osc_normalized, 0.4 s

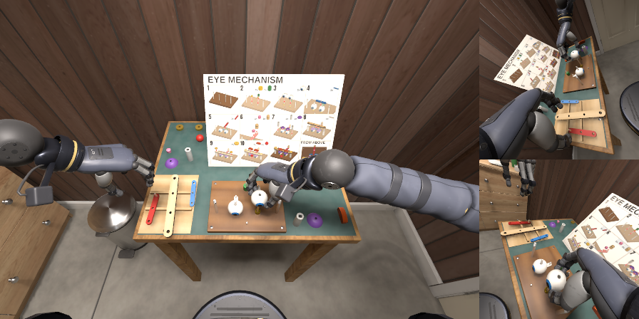R 394 -53 967, -16 20 -97, 78 62 0, 36, tips 15 20 124, 24 72 125, 6 71 125, -10 42 56, -22 42 51. L 387 251 1033, 0 0 -100, -50 87 0, 52, tips 15 -13 125, 24 -80 125, 6 -81 126, -10 -40 66, -21 -39 60. Base. Head 0 52. Camera 125 0 1472, 61 0 -79, 0 -100 0

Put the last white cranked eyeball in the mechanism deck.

[0.002, 0.003, -0.021, 0.000, 0.000, 0.000, 0.55, 0.000, 0.000, 0.000, 0.000, 0.000, 0.000, 0.000, 0.000, 0.000, 0.000, 0.000, 0.000, 0.000, 0.000, 0.000, 0.000, 0.000, 0.000, 0.000, 0.000, 0.000, -0.08, 0.000, 0.000, 0.000, 0.000, 0.000, 0.000, 0.000, 0.000, 0.000, 0.000, 0.000, 0.000, 0.000, 0.000, 0.000, 0.000, 0.000, 0.000, 0.000, 0.000]
